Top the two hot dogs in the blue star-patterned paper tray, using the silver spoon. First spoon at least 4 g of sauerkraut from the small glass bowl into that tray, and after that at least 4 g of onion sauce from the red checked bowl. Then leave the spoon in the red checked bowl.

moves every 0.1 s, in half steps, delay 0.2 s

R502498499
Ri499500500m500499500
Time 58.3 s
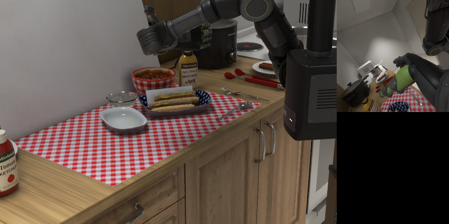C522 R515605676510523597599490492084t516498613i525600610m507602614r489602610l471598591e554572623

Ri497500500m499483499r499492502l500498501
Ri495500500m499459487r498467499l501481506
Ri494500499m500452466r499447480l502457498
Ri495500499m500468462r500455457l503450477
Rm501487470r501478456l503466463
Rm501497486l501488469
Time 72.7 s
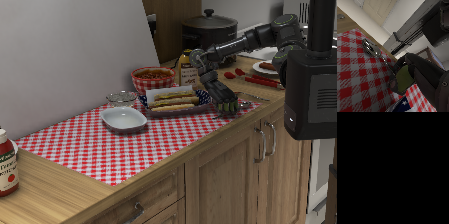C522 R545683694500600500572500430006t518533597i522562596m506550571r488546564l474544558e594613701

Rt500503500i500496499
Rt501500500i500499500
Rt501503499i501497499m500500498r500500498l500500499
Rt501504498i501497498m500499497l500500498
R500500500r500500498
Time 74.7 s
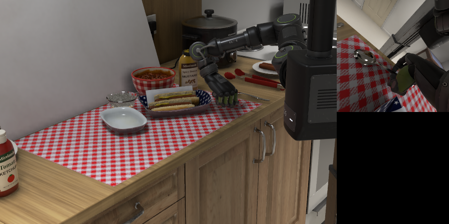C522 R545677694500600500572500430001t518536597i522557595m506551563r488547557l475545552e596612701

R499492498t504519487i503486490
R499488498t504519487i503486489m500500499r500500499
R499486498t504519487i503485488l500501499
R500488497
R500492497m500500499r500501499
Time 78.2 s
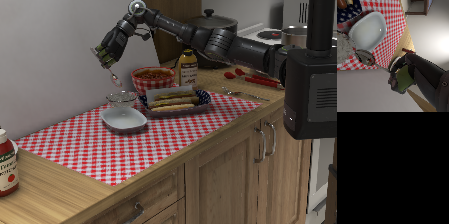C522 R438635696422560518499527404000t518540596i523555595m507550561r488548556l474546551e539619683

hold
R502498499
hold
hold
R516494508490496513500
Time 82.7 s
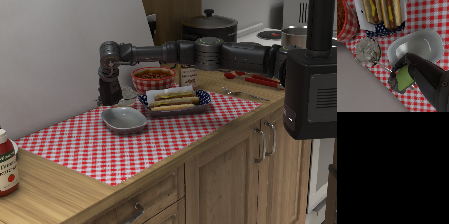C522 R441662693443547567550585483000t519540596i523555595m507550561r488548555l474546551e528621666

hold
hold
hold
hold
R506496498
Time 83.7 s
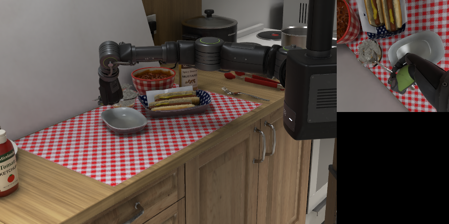C522 R442662693444547568551585484000t519540596i523555595m507550561r488548555l474546551e528620665

hold
hold
hold
R527496486512498496500
R554496476524494492500
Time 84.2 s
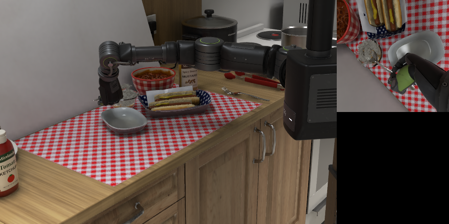C522 R442662693444547568551585484000t519540596i523555595m507550561r488548555l474546551e528620665

R575494472527494492500e542502571
R581492470522494493500t504517488
R580492469515496496500
R577492466509498498500
R573488466496498501500
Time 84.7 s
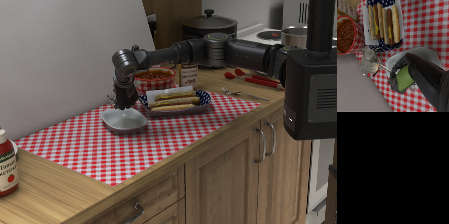C522 R457661687442538572556583501000t519540597i523555595m507550561r488548555l474546551e535620678

R567484466484498505500
R562478469475500510500
R559476472469502512500
R550472476465502514500
R539472482464502513500
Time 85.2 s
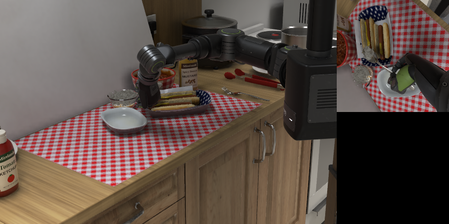C522 R474658679439542567552585493000t519540597i523555595m507550561r488548555l474546551e546619689

R527472492464504513500
R516470498464504513500
R509470505464506515500
R505472509465506514500
R503472513465506514500
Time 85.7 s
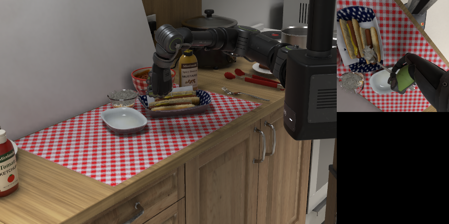C522 R481651676435554553541584465000t519540597i523555595m507550561r488548555l474546551e559619697

R502472516465506514500
R505474519465506514500
R506476521465506514500
R506478524465506514500
R506480524465506514500
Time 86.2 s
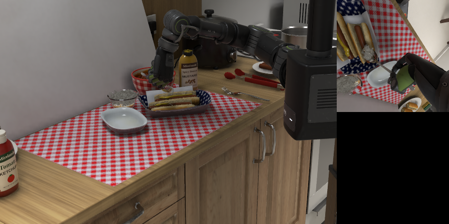C522 R482645680430559539528574439000t519540597i523555595m507550561r488548555l474546551e570620701

R507482525467506513500
R508484527467508513500
R509486528465508514500
R509488531465508514500
R509488531468508514500
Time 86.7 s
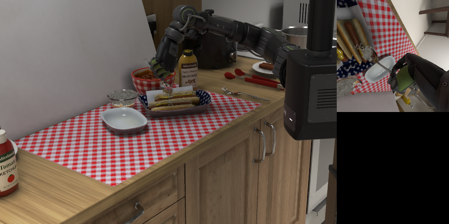C522 R483641686425560525515554417000t519540597i523555595m507550561r488548555l474546551e580623703

R509490531468508514500
R510492533467508516500
R511494534465508514500e536506497
R513496536467508516500e532510496
R511498534468510514500e529514495
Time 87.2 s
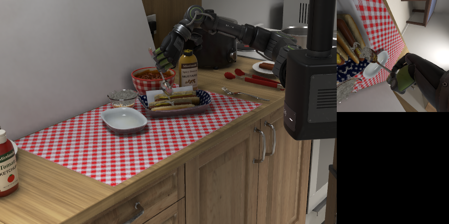C522 R485638695418556513503528404000t519540597i523555595m507550561r488548555l474546551e590627703

R508498524477508510500
hold
R499498498498500501500
hold
hold
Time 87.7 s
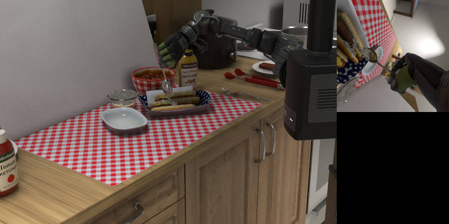C522 R487638701414551508496509400000t519540597i523555595m507550561r488548555l474546551e596629702

hold
hold
R499500496
hold
hold
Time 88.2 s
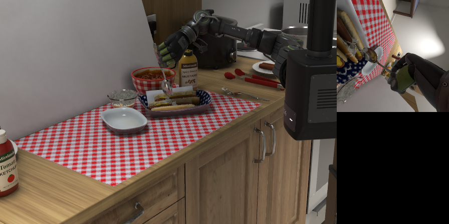C522 R487638701414551508496509400000t519540597i523555595m507550561r488548555l474546551e595629702

hold
hold
hold
hold
hold
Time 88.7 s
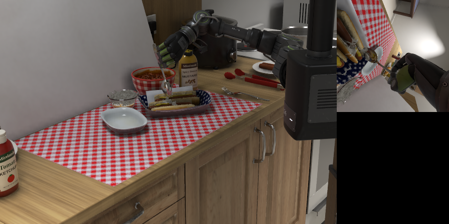C522 R487638701414551508497509400000t519540597i523555595m507550561r488548555l474546551e595629702

hold
hold
hold
hold
hold
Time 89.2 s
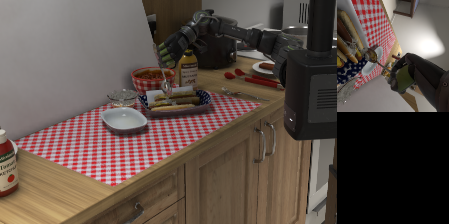C522 R487638701414551508497509400000t519540597i523555595m507550561r488548555l474546551e595629702

hold
hold
hold
hold
hold
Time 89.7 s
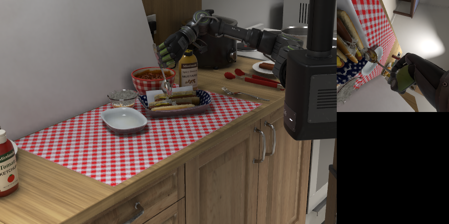C522 R487638701414551508497509400000t519540597i523555595m507550561r488548555l474546551e595629702

hold
hold
hold
hold
Rt503517488i504485486
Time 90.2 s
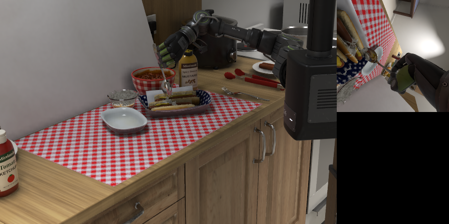C522 R487638701414551508497509400000t519540597i523555595m507550561r488548555l474546551e595629702

hold
hold
hold
hold
hold
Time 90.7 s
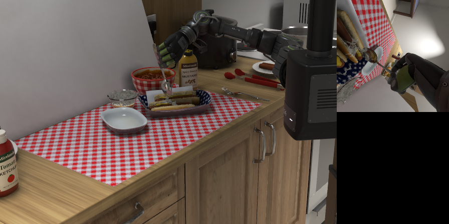C522 R487638701414551508497509400000t519540597i523555595m507550561r488548555l474546551e595629702

hold
hold
hold
hold
hold
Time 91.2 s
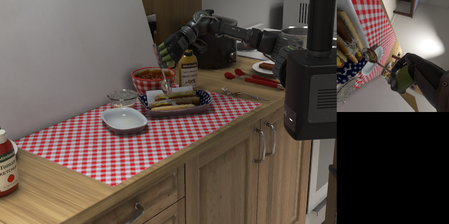C522 R487638701414551508497509400000t519540597i523555595m507550561r488548555l474546551e595629702

hold
hold
hold
hold
hold
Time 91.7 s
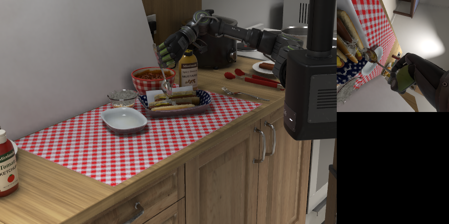C522 R487638701414551508497509400000t519540597i523555595m507550561r488548555l474546551e595629702

hold
hold
hold
hold
hold
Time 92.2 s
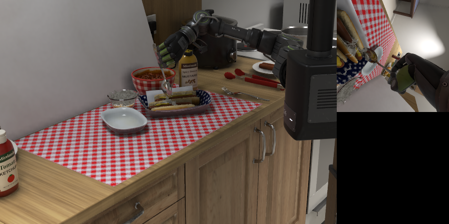C522 R487638701414551508497509400000t519540597i523555595m507550561r488548555l474546551e595629702

hold
hold
hold
hold
hold
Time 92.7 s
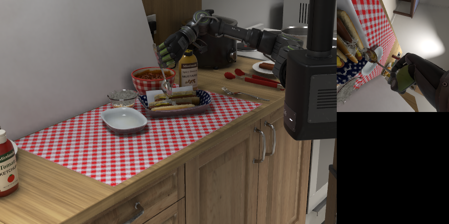C522 R487638701414551508497509400000t519540597i523555595m507550561r488548555l474546551e595629702

hold
hold
hold
hold
hold
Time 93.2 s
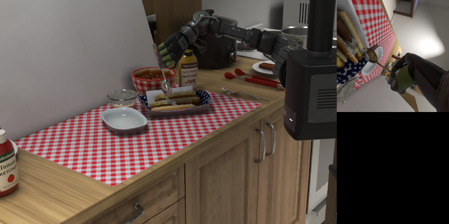C522 R487638701414551508497509400000t519540597i523555595m507550561r488548555l474546551e595629702

hold
hold
hold
hold
hold
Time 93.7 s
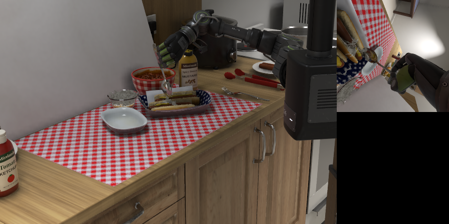C522 R487638701414551508497509400000t519540597i523555595m507550561r488548555l474546551e595629702

hold
hold
hold
hold
hold
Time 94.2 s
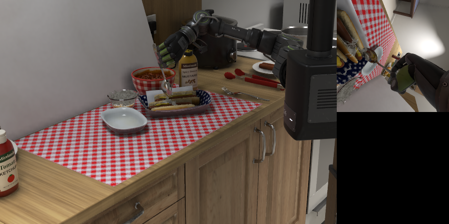C522 R487638701414551508497509400000t519540597i523555595m507550561r488548555l474546551e595629702

hold
hold
hold
hold
hold
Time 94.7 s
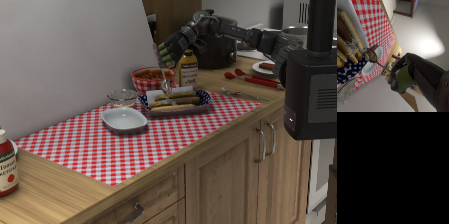C522 R487638701414551508497509400000t519540597i523555595m507550561r488548555l474546551e595629702

hold
hold
hold
hold
hold
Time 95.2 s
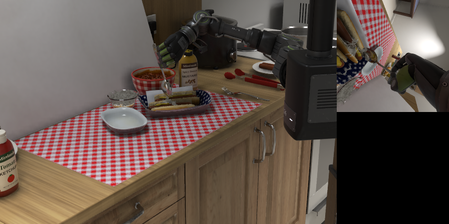C522 R487638701414551508497509400000t519540597i523555595m507550561r488548555l474546551e595629702

hold
hold
hold
hold
hold
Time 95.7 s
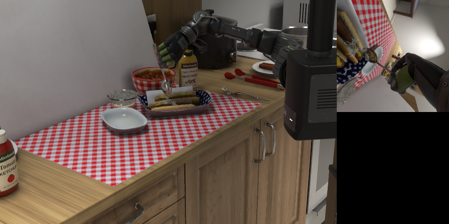C522 R487638701414551508497509400000t519540597i523555595m507550561r488548555l474546551e595629702

hold
hold
hold
hold
hold
